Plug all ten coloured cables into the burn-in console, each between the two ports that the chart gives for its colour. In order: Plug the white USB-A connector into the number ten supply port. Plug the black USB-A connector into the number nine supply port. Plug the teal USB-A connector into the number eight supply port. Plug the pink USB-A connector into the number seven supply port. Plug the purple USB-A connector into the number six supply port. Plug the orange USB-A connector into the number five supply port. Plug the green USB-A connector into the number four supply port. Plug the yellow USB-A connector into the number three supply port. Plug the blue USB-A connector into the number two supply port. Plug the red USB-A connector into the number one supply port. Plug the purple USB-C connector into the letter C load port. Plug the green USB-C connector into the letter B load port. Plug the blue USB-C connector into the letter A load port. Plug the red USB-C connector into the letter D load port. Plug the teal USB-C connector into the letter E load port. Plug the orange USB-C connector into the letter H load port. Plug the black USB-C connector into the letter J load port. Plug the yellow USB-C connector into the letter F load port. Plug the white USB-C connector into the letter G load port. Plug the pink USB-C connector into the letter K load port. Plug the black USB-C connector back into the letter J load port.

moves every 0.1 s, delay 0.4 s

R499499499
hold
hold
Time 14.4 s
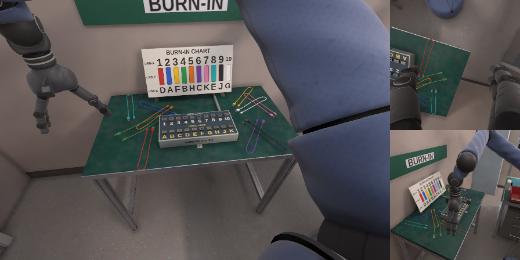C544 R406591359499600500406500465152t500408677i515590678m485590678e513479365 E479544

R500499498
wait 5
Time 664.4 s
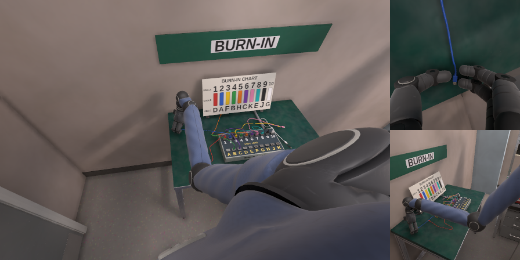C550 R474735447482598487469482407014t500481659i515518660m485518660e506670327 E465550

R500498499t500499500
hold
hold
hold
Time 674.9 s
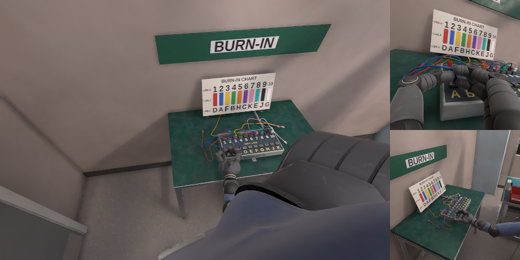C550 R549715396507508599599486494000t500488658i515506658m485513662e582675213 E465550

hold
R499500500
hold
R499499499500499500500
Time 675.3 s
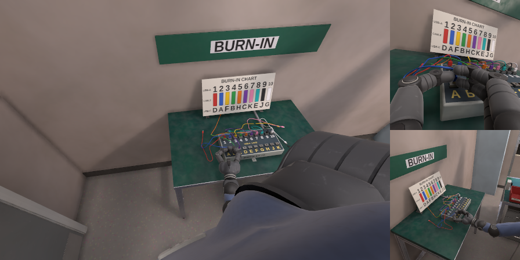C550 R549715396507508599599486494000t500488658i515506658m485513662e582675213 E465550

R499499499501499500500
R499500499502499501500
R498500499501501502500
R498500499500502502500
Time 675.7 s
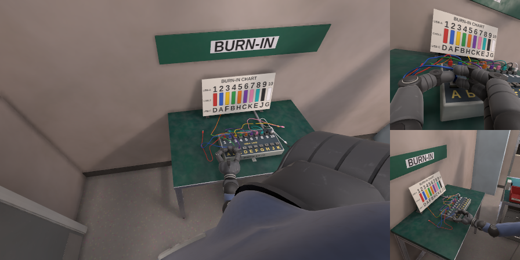C550 R549716396507508599599486494000t500488658i515506658m485513662e582675213 E465550

R499500499501501503500
R500499499502499504500
R501499499502499505500
R501500499501500505500
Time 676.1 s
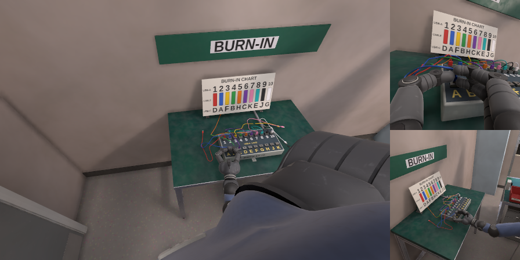C550 R549716396507507599599489493000t500488658i515506658m485513663e580675213 E465550

R500501499
hold
hold
hold
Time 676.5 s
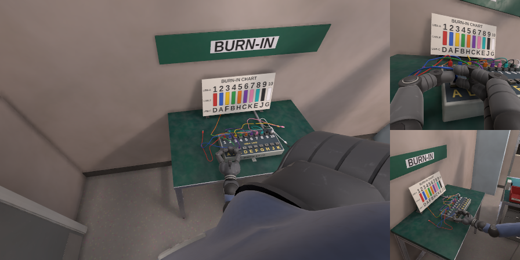C550 R550716396506505600600496494000t500488658i515506658m485513663e580675213 E465550

Rt500501499i500503500m500495496
Rt500496500i500509501m500501497
Rt500494501i500511502m500504498
Rt500494501m500505499
Rm500504500
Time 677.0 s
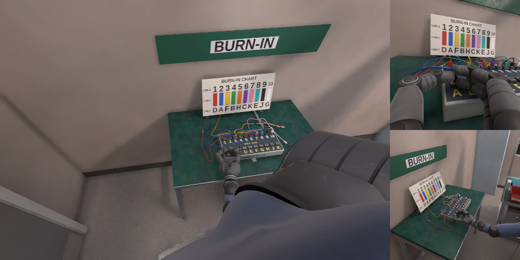C550 R550716396507505600600496494000t500488658i515506658m485513663e580675213 E465550

hold
hold
hold
hold
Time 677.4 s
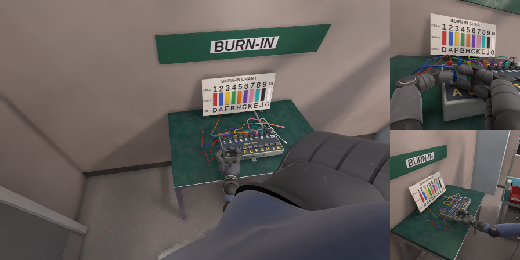C550 R550717396506505600600496494012t500482659i515516660m485516660e580675213 E465550

hold
hold
R500499499
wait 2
R499498495
R499496492499499499500
R498492494493496498500
R497488499487492498500
R496485505483490497500
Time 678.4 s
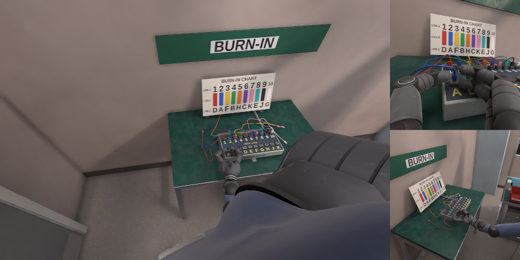C550 R550716395506505600600496494013t500481659i515517660m485517660e580675212 E465550

R496485508483491497500
R497490508489494498500
R498496507
R498499505
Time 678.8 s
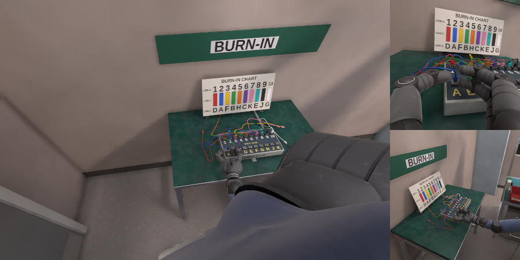C550 R549713395498521598600493504013t500481659i515517660m485517660e592671212 E465550

R499500503
hold
hold
hold
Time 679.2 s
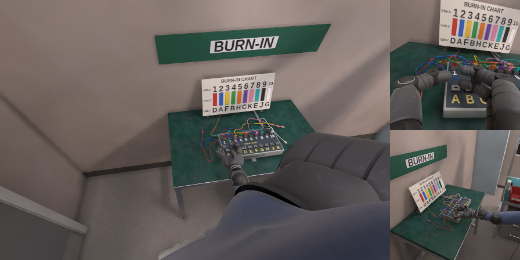C550 R547711398493530595599492510013t500481659i515517660m485517660e598670216 E465550

hold
hold
hold
hold
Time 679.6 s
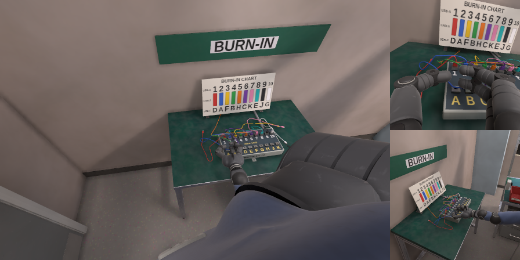C550 R548711398493530595599492510013t500481659i515517660m485517660e598670216 E465550

hold
R499496499
R499492497499500498500
R500490496497499490500
